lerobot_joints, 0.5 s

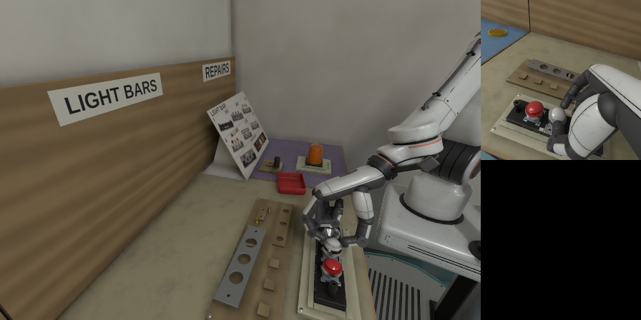R joints -64 -14 143 -60 18 103, 278 427 66, -12 41 -90, 96 28 -1, 15, tips 25 40 155, 25 90 157, 9 62 96, -14 59 85, -30 57 77. Torso joints 380. Base. Camera 239 851 471, 50 -74 -45, -83 -56 0
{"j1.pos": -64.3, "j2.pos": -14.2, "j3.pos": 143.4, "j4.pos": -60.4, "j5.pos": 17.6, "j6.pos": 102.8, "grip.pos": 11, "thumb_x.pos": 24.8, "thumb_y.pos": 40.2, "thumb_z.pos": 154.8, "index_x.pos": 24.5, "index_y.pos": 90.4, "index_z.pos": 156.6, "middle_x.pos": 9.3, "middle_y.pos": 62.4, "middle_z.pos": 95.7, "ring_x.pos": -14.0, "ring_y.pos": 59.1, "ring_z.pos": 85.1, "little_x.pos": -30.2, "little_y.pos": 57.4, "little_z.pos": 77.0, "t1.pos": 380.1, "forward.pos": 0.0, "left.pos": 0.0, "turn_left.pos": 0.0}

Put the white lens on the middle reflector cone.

{"j1.pos": -64.4, "j2.pos": -13.0, "j3.pos": 144.1, "j4.pos": -66.4, "j5.pos": 16.5, "j6.pos": 109.6, "grip.pos": 0, "thumb_x.pos": 25.6, "thumb_y.pos": 43.3, "thumb_z.pos": 153.7, "index_x.pos": 24.9, "index_y.pos": 87.0, "index_z.pos": 155.3, "middle_x.pos": 9.3, "middle_y.pos": 62.4, "middle_z.pos": 95.8, "ring_x.pos": -14.1, "ring_y.pos": 59.0, "ring_z.pos": 85.1, "little_x.pos": -29.6, "little_y.pos": 57.4, "little_z.pos": 77.2, "t1.pos": 380.1, "forward.pos": 0.0, "left.pos": 0.1, "turn_left.pos": 0.0}
